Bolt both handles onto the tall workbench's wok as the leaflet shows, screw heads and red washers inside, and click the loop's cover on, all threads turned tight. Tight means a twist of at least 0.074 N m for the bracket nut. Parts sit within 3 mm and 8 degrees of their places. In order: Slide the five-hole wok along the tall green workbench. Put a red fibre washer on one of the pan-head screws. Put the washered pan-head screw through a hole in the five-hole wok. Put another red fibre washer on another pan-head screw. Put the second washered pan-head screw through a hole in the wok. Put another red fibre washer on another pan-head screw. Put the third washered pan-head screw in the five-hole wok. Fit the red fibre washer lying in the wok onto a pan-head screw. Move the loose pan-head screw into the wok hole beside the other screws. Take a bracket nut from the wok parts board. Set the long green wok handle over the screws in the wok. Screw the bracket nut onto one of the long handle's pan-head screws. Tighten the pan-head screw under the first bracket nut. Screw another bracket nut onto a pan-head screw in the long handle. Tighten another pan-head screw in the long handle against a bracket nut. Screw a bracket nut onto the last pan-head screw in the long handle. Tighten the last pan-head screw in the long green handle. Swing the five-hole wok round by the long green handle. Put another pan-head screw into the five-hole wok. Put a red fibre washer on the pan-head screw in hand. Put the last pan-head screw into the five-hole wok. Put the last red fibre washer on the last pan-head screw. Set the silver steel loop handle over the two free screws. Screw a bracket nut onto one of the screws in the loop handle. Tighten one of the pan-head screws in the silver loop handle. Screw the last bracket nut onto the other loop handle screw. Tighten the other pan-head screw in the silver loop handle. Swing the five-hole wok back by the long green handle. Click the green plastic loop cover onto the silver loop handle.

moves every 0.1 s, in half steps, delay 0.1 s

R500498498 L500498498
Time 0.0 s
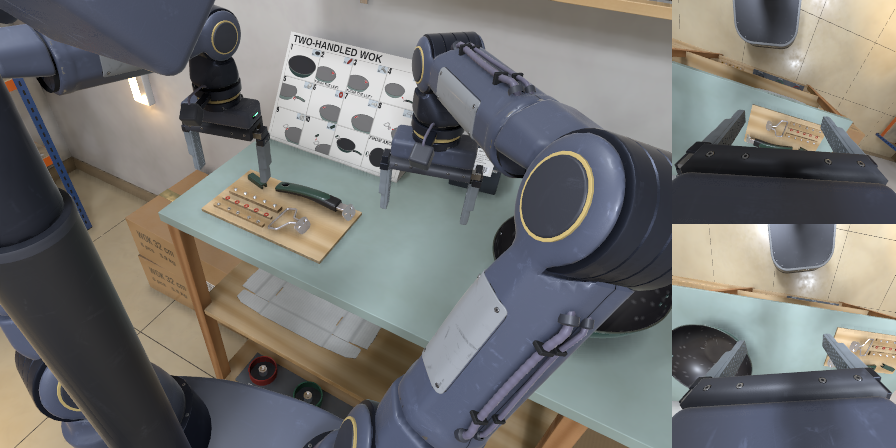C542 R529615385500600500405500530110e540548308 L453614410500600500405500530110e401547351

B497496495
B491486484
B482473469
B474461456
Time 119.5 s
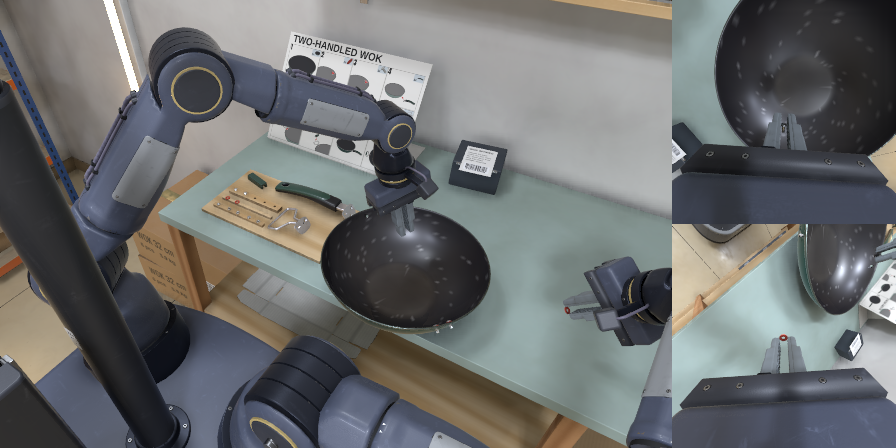C542 R589648365477582552459443571010e557617273 L528651415521598500410520461008e449561389

R469494518498506511500 L450480517511562502500
R441488535496512521500 L452480517511562502500
R416484554491518530500e509488519 L451478519511562502500
R401482562491522538500 L450478517511562502500
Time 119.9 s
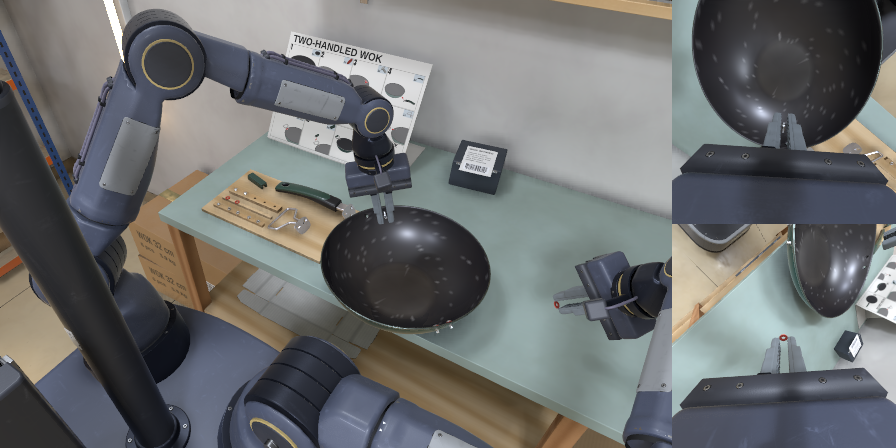C542 R584647368473581552466441574010e558615274 L519648419520598499402520505008e440557395

R396480565489522541500 L452480517509562503500
R392480566487522541500e514480534 L450480517509564503500
R394478566487520541500e518486542 L451478519508562501500
R394478566485520541500e518486545 L450478517508562501500
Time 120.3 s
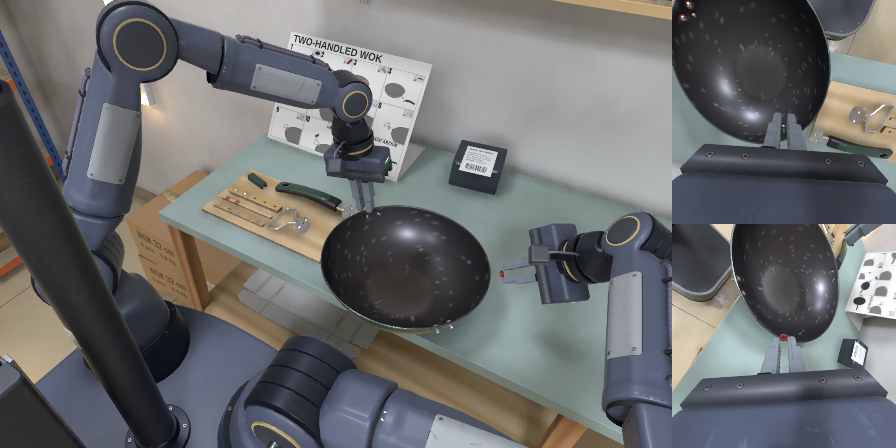C542 R564643381460576551494443582010e560611279 L509643422518598497414517548008e431555400

R396480565485520539500e517482548 L450480517508562501500
R396480565483520540500e517484552 L450480515506562501500
R394478566483520540500e517484558 L450480517506562501500
R394478566481518540500e516484564 L450478517508562499500
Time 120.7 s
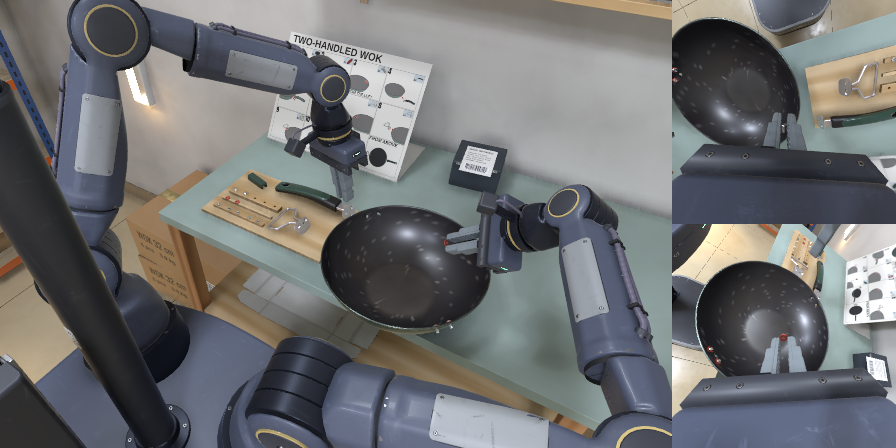C542 R542640395446569549521455587010e564608289 L500639426516599495443513581008e421553404

R394480566481516540500e514486569 L450480517508562499500
R396478567481516540500e513490575 L452478517506562499500
R396478567478516538500e512494579 L456482516506562499500
R401480562478514536500e508496580 L462484513506560499500
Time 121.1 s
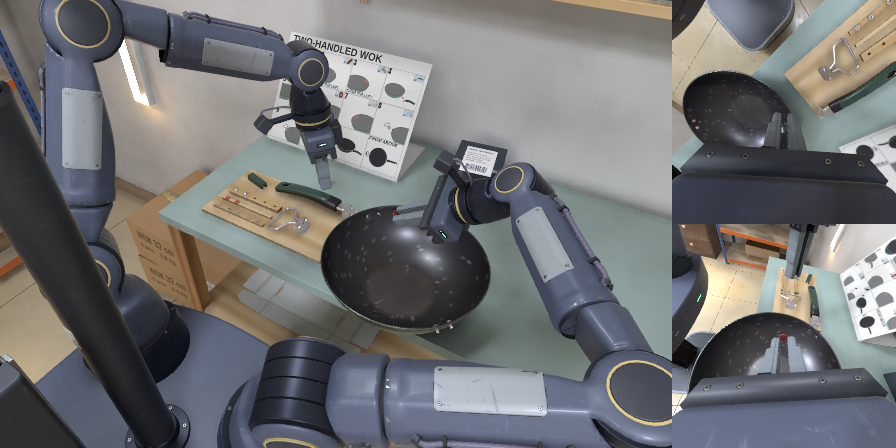C542 R521636409434559547542477588010e566604303 L490635429514599493483509598008e413552406

R410484555483512529500e503496575 L476488504506558499500
R425490548489508520500 L493492497506554497500
R442498537494504511500 L509496492506552497500
R454504529 L512498490506548497500
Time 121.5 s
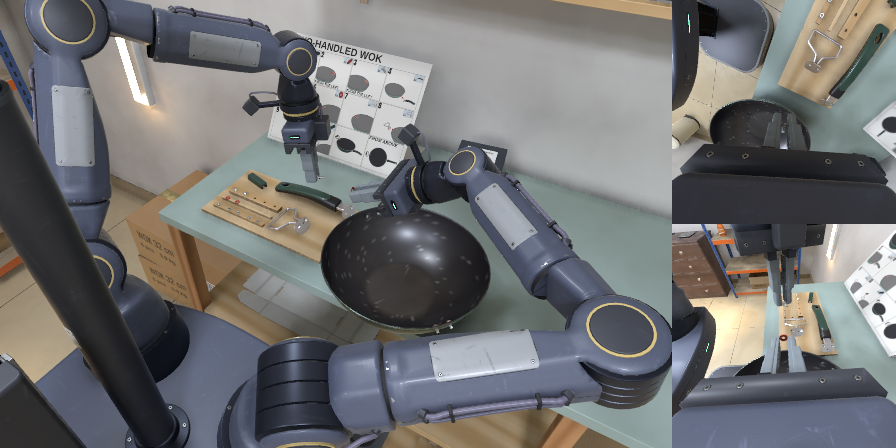C542 R503633420426550545551498586010e567603318 L485633431512599492524505597008e408552407

R467506518 L512500490506538497500
R476504512 L509498492504526497500
R487502506 L503498495502514498500
hold
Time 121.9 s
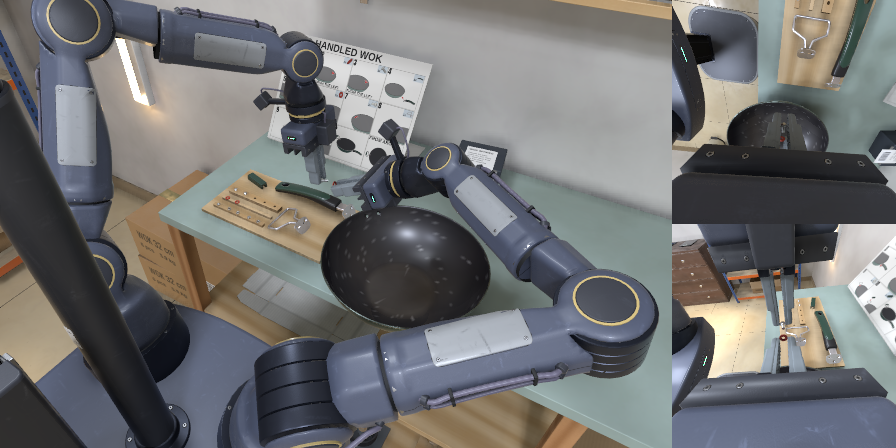C542 R496634424425549545552500586010e566602325 L488633429512599492550501587008e410553409

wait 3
R498498498
R494496499
R492492501
R491492504
